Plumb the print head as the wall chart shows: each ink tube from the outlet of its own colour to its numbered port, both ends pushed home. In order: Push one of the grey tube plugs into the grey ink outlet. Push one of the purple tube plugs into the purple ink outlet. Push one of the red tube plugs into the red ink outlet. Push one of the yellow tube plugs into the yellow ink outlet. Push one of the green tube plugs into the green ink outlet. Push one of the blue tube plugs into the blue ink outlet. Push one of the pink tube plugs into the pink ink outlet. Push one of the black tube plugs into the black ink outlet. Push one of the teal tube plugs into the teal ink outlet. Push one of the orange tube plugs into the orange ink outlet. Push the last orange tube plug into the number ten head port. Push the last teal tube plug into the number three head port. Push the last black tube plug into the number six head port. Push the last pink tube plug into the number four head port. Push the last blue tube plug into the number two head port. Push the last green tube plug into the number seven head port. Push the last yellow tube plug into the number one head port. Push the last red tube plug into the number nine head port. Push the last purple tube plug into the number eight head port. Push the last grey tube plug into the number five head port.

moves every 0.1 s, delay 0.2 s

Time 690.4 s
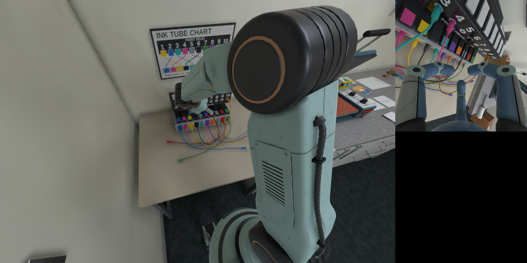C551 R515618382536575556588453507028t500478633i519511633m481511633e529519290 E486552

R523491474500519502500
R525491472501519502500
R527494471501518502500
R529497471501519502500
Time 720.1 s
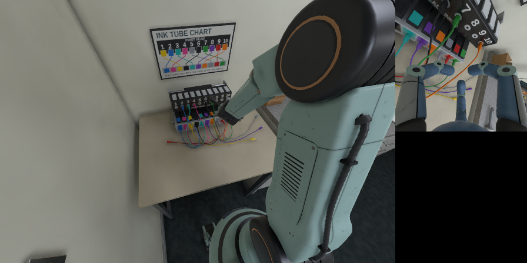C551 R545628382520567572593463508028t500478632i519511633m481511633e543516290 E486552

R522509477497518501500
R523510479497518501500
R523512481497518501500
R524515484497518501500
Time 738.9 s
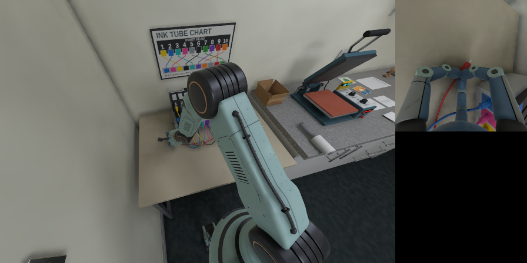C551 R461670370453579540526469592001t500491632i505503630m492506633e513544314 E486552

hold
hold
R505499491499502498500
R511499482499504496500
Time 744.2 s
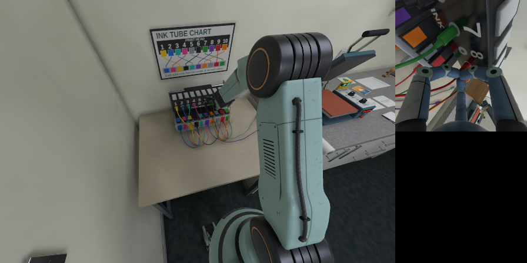C551 R542634416517568571562436546001t500490633i504502630m491505633e541531312 E486552

R500501498
R501501497
Rt500510493i491495493m513492489
Rt500509494i492496494m512492490
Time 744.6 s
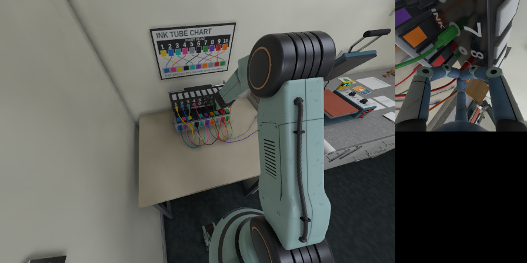C551 R542635414517567572562436546000t500491633i505503630m492505633e541530311 E486552

R500499498t500510493i490495493m513491489
Rt500511492i489494491m515490487
Rt500512491i488493490m515490486
hold
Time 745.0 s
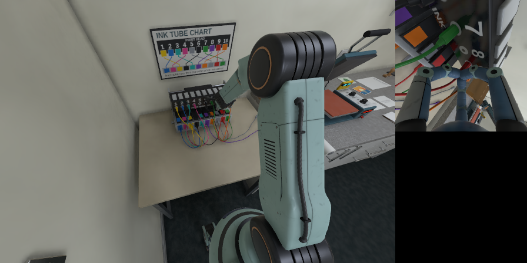C551 R542634414517567572562436546000t500491633i505503631m493506634e541530311 E486552

hold
Rt500510492i490494491m514491487
Rt500504496i496498496m506495493
Rt500497499i505503501m498500498
Rt500494500i508505502m495501499
Rt500494500m494502499
hold
Rt500499500m498501500
hold
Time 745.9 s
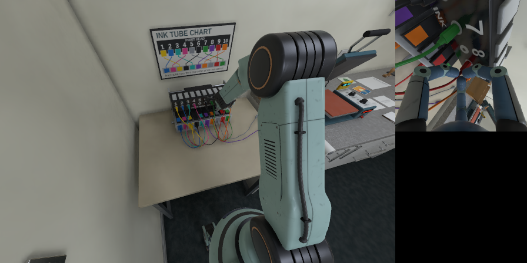C551 R542634414517568572562436546012t500485633i512507633m488507632e541530311 E486552

hold
hold
R501493496t500498500i501501500m498501501
R502485492t500494500i505503500m495503501
R508478487500502500500m495503500
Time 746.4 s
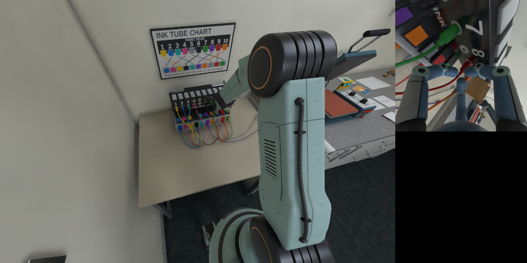C551 R543632412517567572562436546016t500484633i514508633m486508632e542529309 E486552

R516477484499505501500t500495500i505502500m496502500
R527480485499510503500i503501500
R535487487499514505500m498501500
R539494489498516506500
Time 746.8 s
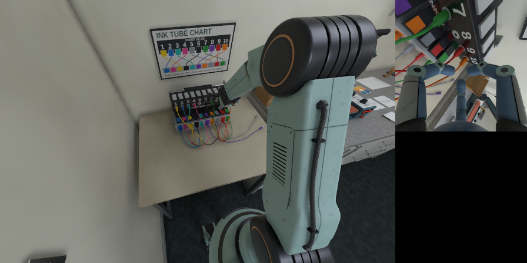C551 R550624407521568570567438541026t500478633i518510633m482510633e544522301 E486552

R539500489498517506500
R537506490499518505500
R536512491500518505500
R535518492500518506500
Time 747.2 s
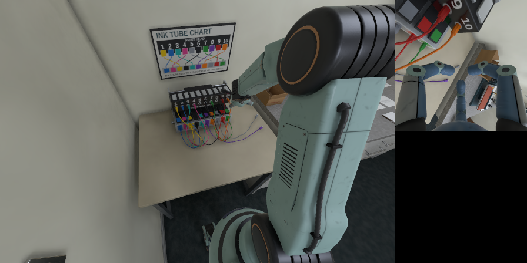C551 R567624402531572562580445524028t500478633i519511633m481511633e549521300 E486552

R533523492500517506500
R530526492501517505500
R528528492501518505500
R526529493501517505500
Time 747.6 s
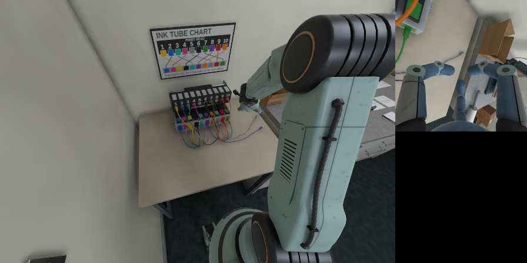C551 R582633398540575553588453501028t500478633i519511633m481511633e553524305 E486552

R526531493502517505500
R524532494503517505500
R523532494503517505500
R521531495503516505500
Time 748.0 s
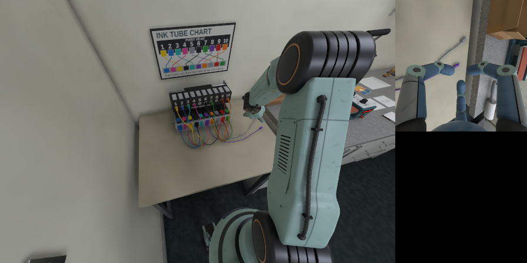C551 R593647395546577544589461476028t500478633i519511633m481511633e557532314 E486552

R519529496503515504500
R516527496502512503500
R513524498502508502500
R509520499501505501500
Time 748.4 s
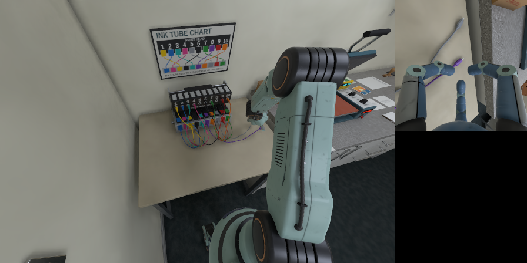C551 R602661392550579536583468454028t500478633i519511633m481511633e561540321 E486552

R505514500
R502508500
R501503501501500500500
hold
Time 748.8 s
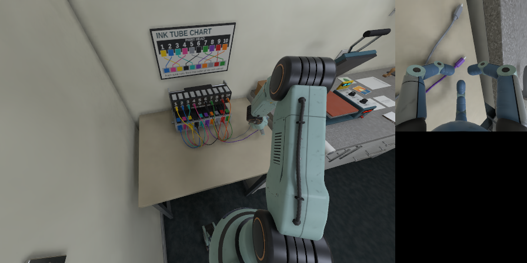C551 R605666392551579534581469451028t500478633i519511633m481511633e562545325 E486552

R500500500
hold
hold
R504504503t500502499i497499499m502499499
R508508507500499500500t500504498i495497497m505497497
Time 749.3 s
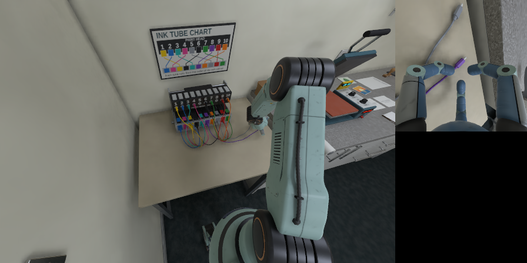C551 R605666393551579535581469451028t500478633i519511633m481511633e563545325 E486552

R507511507500498500500t500502499i498499499m502499499
R505512504500498500500t500500501i501501501m500500501
R502511502
R500509501
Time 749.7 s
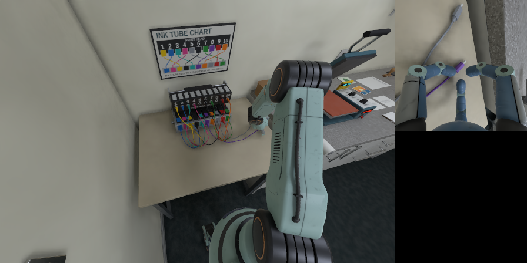C551 R607670395550579536582469452022t500481631i516509631m484509631e565550327 E486552

R500507500
R500505500
hold
hold
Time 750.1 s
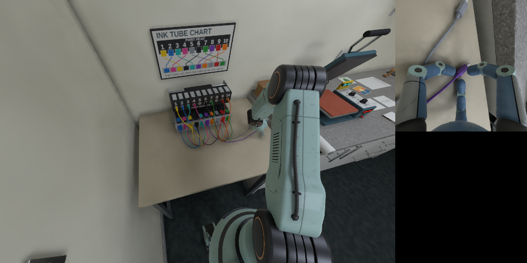C551 R608673396550579536583469453024t500480632i518510633m483510632e565551329 E486552

Rt500504500i495497499m504497500
hold
Rt500504500i496497500
Rt500503500i496498500m504497500
Rt500503501i496498501
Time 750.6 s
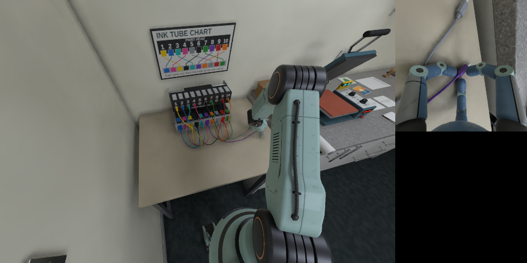C551 R607674396550579536583470453016t500484632i514508632m486509632e565552329 E486552

Rt500503501i496498500m503497500
R501502500t500504501i496497500m503497500
Rt500504500i495497499m503497500
Rt500501499i497498498m502498498
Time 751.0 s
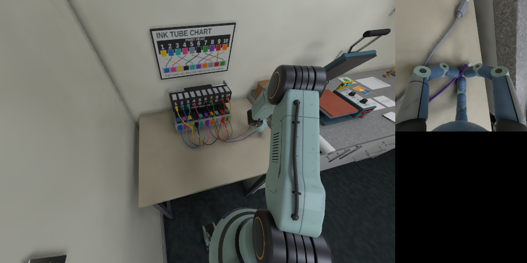C551 R607674396550579536583469453008t500488633i510506633m490507633e565552329 E486552

Rt500503497i495497496m504497496
hold
Ri496498498
Ri498499499
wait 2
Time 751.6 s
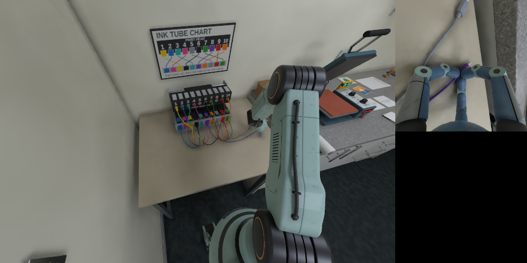C551 R608674396550578536583469453005t500488632i508505631m491506632e565552329 E486552

R500499500
R501496500
R501492500i499500500m503496497
R500491500t500504497i498499500m504495496
R499492500t500505497m505495496
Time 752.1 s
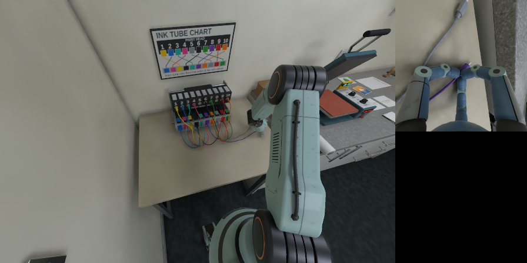C551 R608672395550579536583469453004t500489632i507504631m491506632e565550328 E486552

R500493500i497498499
Rt500506496i496498498m506494495
Rm507493494
Rt500507496i493496495m508494494
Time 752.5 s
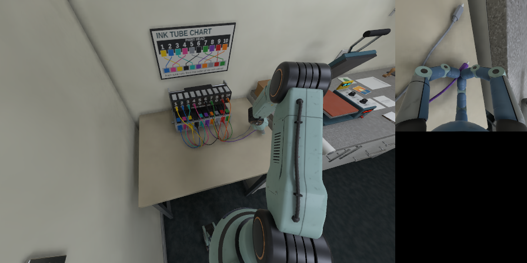C551 R608669395550579536583469453004t500489632i507504631m491506632e565548327 E486552

Rt500507495i492495494m509494493
hold
R500499497
R500499488500499500500
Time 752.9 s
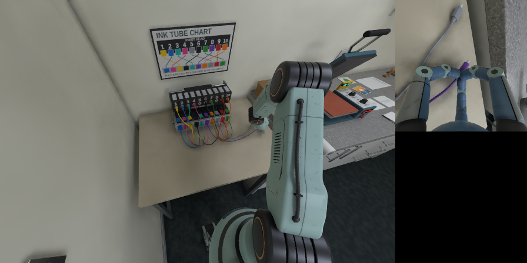C551 R608669395550579536583469453001t500490632i505503630m492506632e565548327 E486552

R501498477500498500500
R502498466500496500500
R503497458501493499500
R503496450501489498500
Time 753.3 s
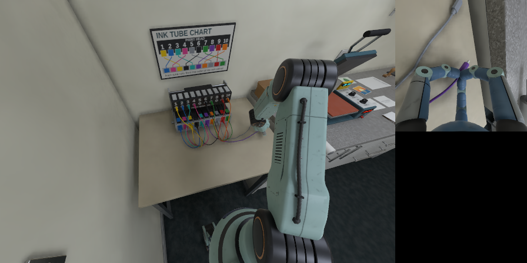C551 R608669386549578538584469456001t500490632i505503630m492506632e566544323 E486552

R499491449501486498500
R492481453502485498500t500508496i493496495m510493493
R484471466503485498500t500509494i492495493m511493491
R476462483502485498500t500510493i490495492m513492490
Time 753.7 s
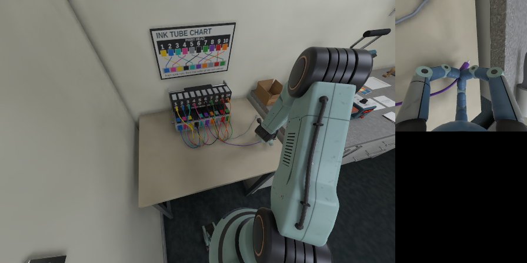C551 R607664365543576549590467472001t500490632i505503630m492506632e569533313 E486552

R472458499502485499500t500511493i489494492m514491489
R471457510502485499500
R471457516503484498500i489494491
R470459520503484499500
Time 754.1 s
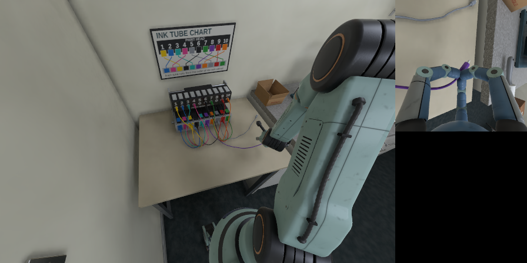C551 R597648361534573560593466489001t500490633i505503630m492506632e563520297 E486552

R468460523503485499500
R466464524503485499500
R463470526503484499500
R461477528503485500500
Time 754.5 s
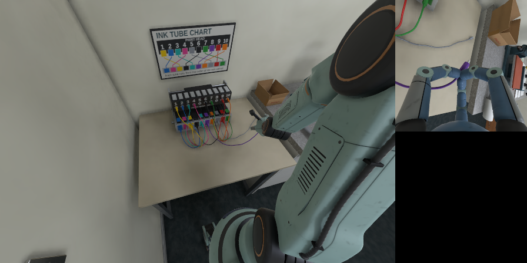C551 R581629371519569570592464511001t500491633i505503631m492506633e557513284 E486552

R459485529503485500500
R456495531503484500500
R456504531504484501500
R457513530504485501500
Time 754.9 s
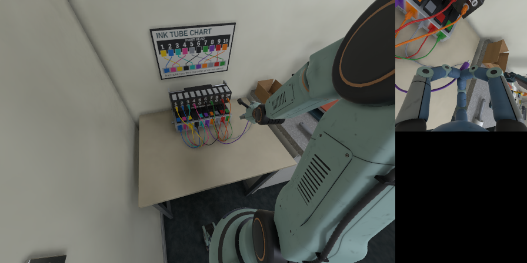C551 R562622384503566575587462531001t500491633i505503631m492506633e553513285 E486552

R459518529503485501500
R462519529503487501500
R468517528503490501500
R475514525502493501500
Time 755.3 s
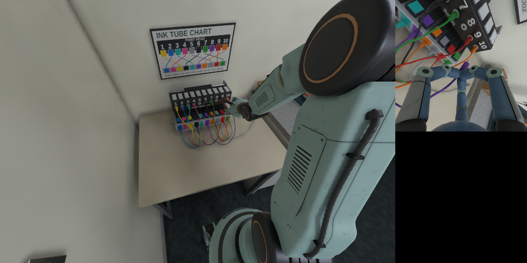C551 R546628395488563577580461545001t500491633i505503631m492506633e551519298 E486552

R482511521
R490508517
R495505512500499500500t500509494i491495493m512492491
R498502506t500508494i492495494m511492491
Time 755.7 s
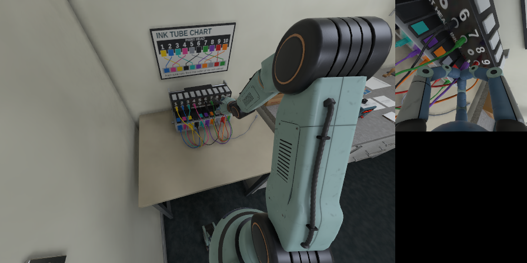C551 R536633405481562576577461551001t500491633i505503631m492506633e549526307 E486552

R499501502
hold
hold
hold
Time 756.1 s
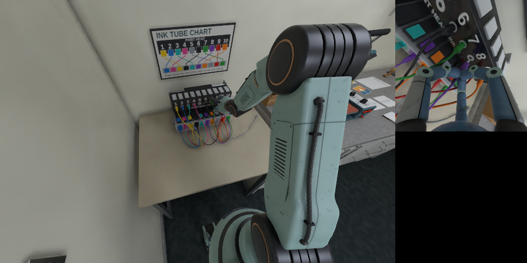C551 R535634407481562576576461551001t500490633i505503631m492506633e548527308 E486552

R500501502500503500500
R499502503499505500500
R498502503
R498501504
R499500505500501500500
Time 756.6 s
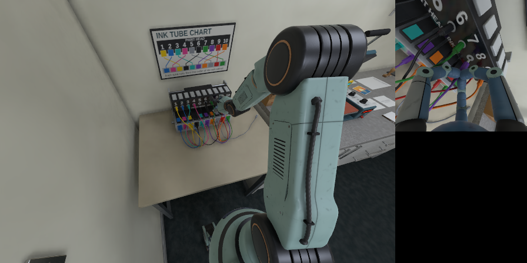C551 R535635408484562577578461548001t500490633i505503631m492506633e547527309 E486552

R498499506
R498500507
R498500509t500509494i491495493
R498500510t500510493i490494492m513492489
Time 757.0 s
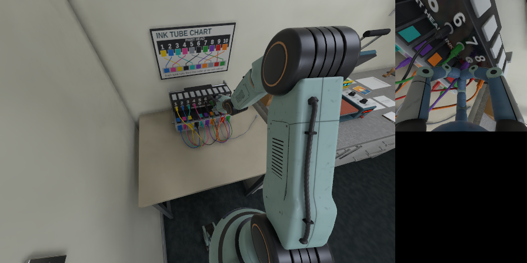C551 R534635411485563577579461547001t500490633i505503631m492506633e547528310 E486552

R497500511t500511492i489494491m514491488
R497500512i489493490m515491487
R497500513t500512492
R498501510
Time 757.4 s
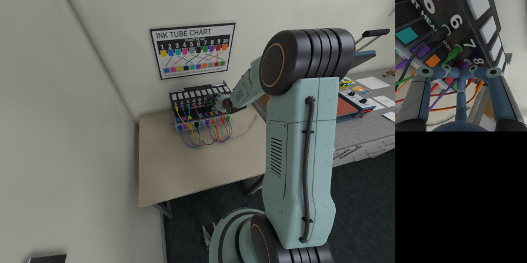C551 R534634413485563576579461548001t500490633i504502631m491505633e546529311 E486552

hold
R499501506
R500501502
R500501500
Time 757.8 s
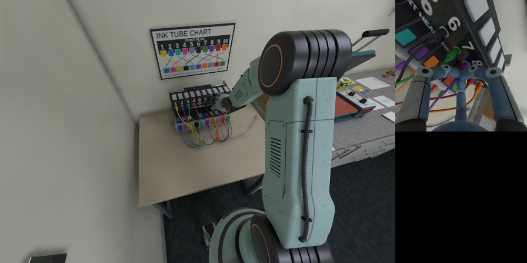C551 R534634414485563576579461548001t500490633i504502630m491505633e546529312 E486552

R501501499
R501501499
Rt500510492i490495492m513492489
Rt500509494i492496494m511493491
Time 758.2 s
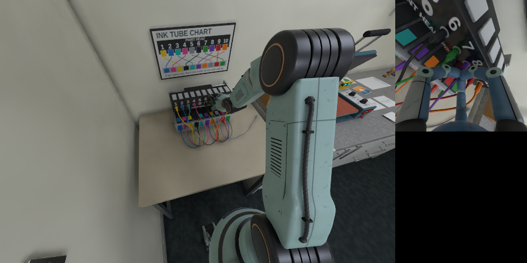C551 R534634412485562577579461547000t500490633i504502631m492505633e547529310 E486552

Rt500510493i491495493m513492490
Rt500511492i489494491m514491488
Rt500512491i488493490m515490487
hold
hold
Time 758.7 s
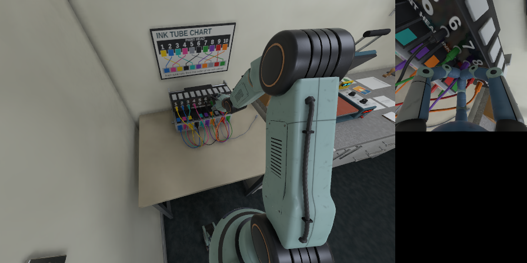C551 R534635412485562577579461547001t500490632i506503630m492506632e547529310 E486552

Rt500510492i490494491m514491488
Rt500504495i497498496m507495493
Rt500497498i505503500m498500498
Rt500495499i508505501m495502499
R500500499t500495500i508505502m494502500
Rt500495501i505503502m494502501
Rt500496501m495502501
Rm496501501
Rt500498502m496501502
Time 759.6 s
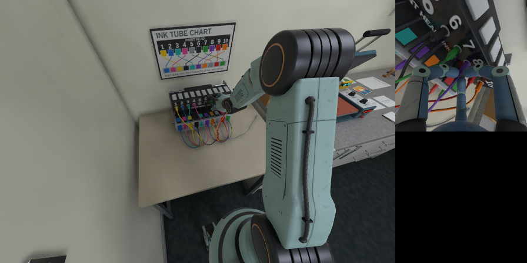C551 R534634412485562577579461547013t500485632i513507632m488508632e547529310 E486552

hold
hold
R501493496t500496500i502501500m496502501
R503486492t500492500i505503500m493504501
R509481488499504500500t500492500m493504501
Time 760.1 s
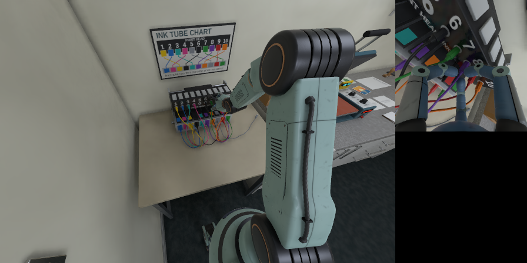C551 R534634411485563577579461548016t500484633i513508633m485508633e547528309 E486552

R517481487497508499500i505503500m496503500
R526488488496512499500t500499499m499501499
R534498489495515500500t500501499m501500499
R541504491495517500500
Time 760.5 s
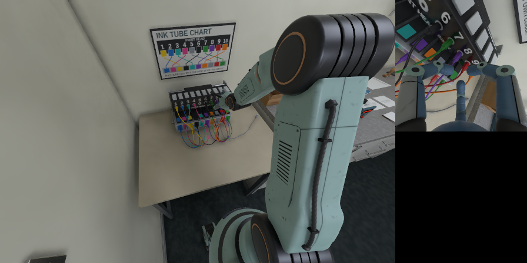C551 R544627405496566575585462538030t500476633i519511632m480512633e548522302 E486552

R547509492495517500500t500501500
R549514495495515500500
R549517499496514500500
R549521503496513500500
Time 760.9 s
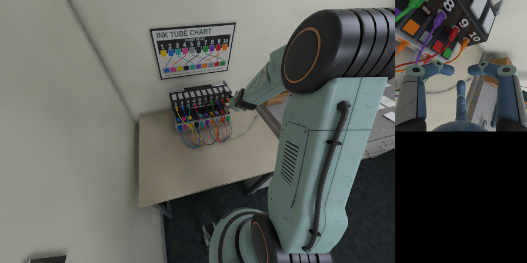C551 R561630402511571570591465522029t500478632i519511633m480511633e552522302 E486552

R547525506496512501500
R544527511497512501500
R542528514497511500500
R539531517497510500500
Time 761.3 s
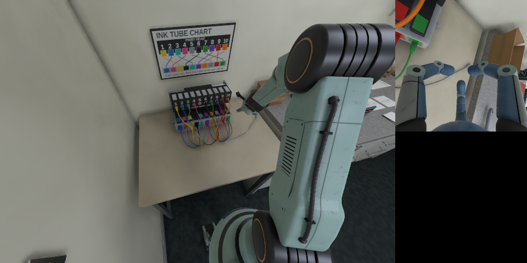C551 R584642406523575562594467505029t500478632i519511633m480511633e558529310 E486552

R536531519498510501500
R532531518498509501500
R527529517498508500500
R522526514499506500500
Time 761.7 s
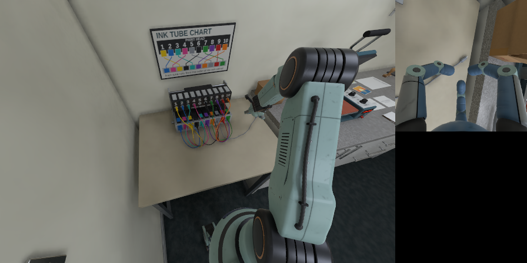C551 R600656413530578555595469493029t500478632i519511632m480511633e565542322 E486552

R516523511499504500500
R510518508500502500500
R505513506
R502506503
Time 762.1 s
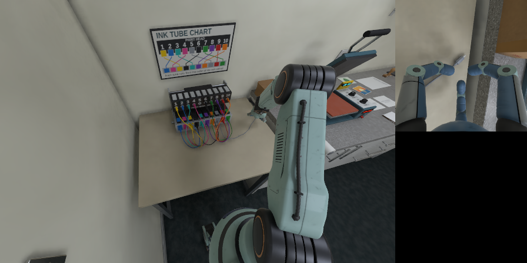C551 R606665417532579552594469488029t500478632i519511632m480511633e569552328 E486552

R501502502500500500500
R500500501
hold
hold
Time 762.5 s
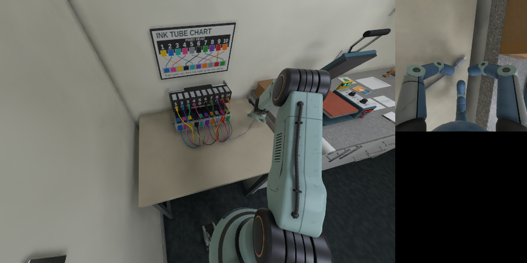C551 R606666418532579552594469488029t500478632i519511632m480511633e570554329 E486552

R502504505
R503508510t500503499i496498498m504498498
R503511510t500500501i499500500m501500500
R502512508t500503498i495497497m505497497
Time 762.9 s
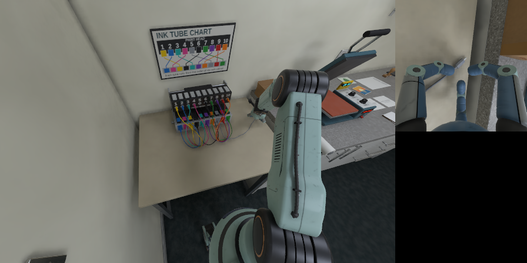C551 R607668420532579552594469488028t500478632i519511632m481511632e570557331 E486552

R501512504t500499501i501500501m499500501
R501509502t500503499i497498499m503498499
R500507500t500500501i502501502m499501502
R500505500
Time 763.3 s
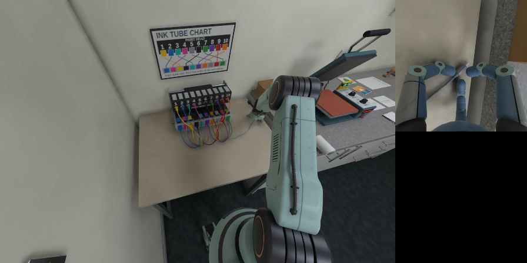C551 R608673423532579552594469488022t500480632i516509631m484509631e571562333 E486552

R500504500500499500500m498501501
Rt500498502
Rt500497502
Rm497500501
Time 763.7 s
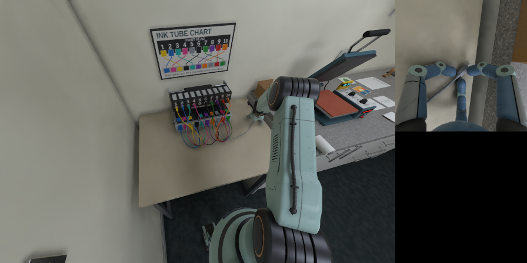C551 R608673423532579553595470488023t500481632i518510633m484510632e571562333 E486552

Rt500504501i496497500m502498501
hold
Rt500505500i495497500m503497501
Rt500504500i495498500m503496500
Rt500504500i495498500m503496500
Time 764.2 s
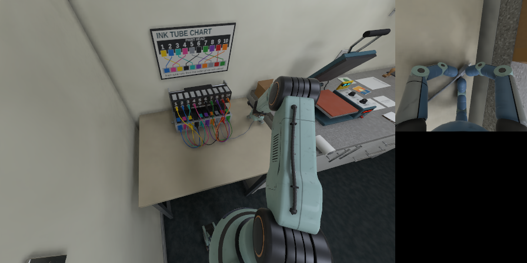C551 R607674422531579553595470489014t500486632i514507633m487509632e571562333 E486552

Rt500504500i495498500m503496500
Rt500504500i495497499m503497500
Rt500501499i497498498m501498499
Rt500502498i495497496m504496497
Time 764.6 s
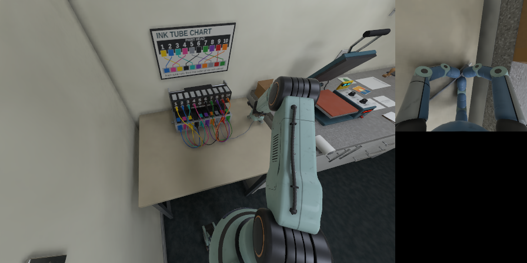C551 R608674423532579553595469489008t500489633i510506633m490507633e571562333 E486552

Rm504496496
hold
Rt500503498i498499499
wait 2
R501499501i499500501
R501496501
